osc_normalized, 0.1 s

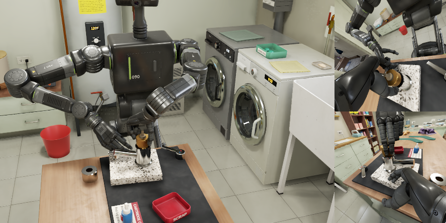R 362 -146 58, -4 67 -74, 100 9 3, 58, tips 15 11 124, 24 83 126, 6 84 125, -10 40 66, -21 39 60. L 477 -98 147, 0 -1 -100, 84 54 -1, 56, tips 15 -11 124, 24 -83 126, 6 -82 126, -10 -41 66, -21 -39 59. Base. Camera 1572 -306 850, -85 24 -47, 27 96 0

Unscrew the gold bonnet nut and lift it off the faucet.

[0.000, 0.000, 0.000, 0.000, 0.000, 0.000, -0.27, 0.000, 0.000, 0.000, 0.000, 0.000, 0.000, 0.000, 0.000, 0.000, 0.000, 0.000, 0.000, 0.000, 0.000, 0.000, -0.003, -0.001, 0.001, -0.001, 0.007, -0.028, 0.00, 0.000, -0.013, 0.000, 0.000, 0.016, 0.000, 0.000, 0.015, 0.000, 0.000, 0.000, 0.000, 0.000, 0.000, 0.000, 0.000, 0.000, 0.000]
